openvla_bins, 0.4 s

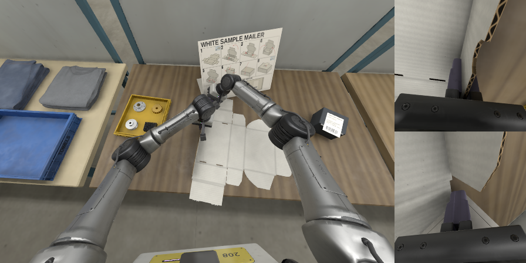R 64 -176 750, -54 31 78, -84 -28 -47, 0. L 26 -28 679, 0 40 91, -98 -18 8, 3. Base. Head -4 66. Camera 645, 0 -41 -91

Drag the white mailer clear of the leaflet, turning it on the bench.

128 128 128 128 128 128 0 127 129 126 128 128 128 0 128 128 128 128 128
